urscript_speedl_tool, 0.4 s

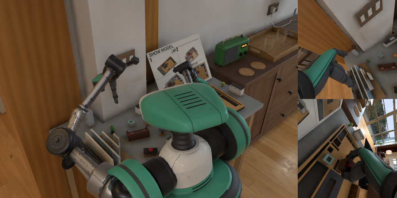R 274 1006 1370, 11 93 -35, 83 11 55, 37, tips 15 20 124, 23 72 125, 6 72 125, -10 43 56, -22 42 51. L -180 746 1045, 0 100 -1, 63 0 -77, 96, tips 15 12 123, 24 -105 124, 6 -106 125, -10 -40 66, -21 -39 60. Base. Camera 1070, -1 59 80, 100 1 0

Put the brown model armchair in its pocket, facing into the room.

speedl(in_tool([0.005, -0.001, 0.013, -0.01, 0.00, -0.01]), a=5) # right
rq_move(196) # right
set_thumb([0.000, 0.000, 0.000]) # right
set_index([0.000, 0.000, 0.000]) # right
set_middle([0.000, 0.000, 0.000]) # right
set_ring([0.000, 0.000, 0.000]) # right
set_little([0.000, 0.000, 0.000]) # right
speedl(in_tool([0.000, 0.000, 0.000, 0.00, 0.00, 0.00]), a=5) # left
rq_move(0) # left
set_thumb([0.000, 0.000, 0.000]) # left
set_index([0.000, 0.000, 0.000]) # left
set_middle([0.000, 0.000, 0.000]) # left
set_ring([0.000, 0.000, 0.000]) # left
set_little([0.000, 0.000, 0.000]) # left
set_base([0.000, 0.000, 0.000])
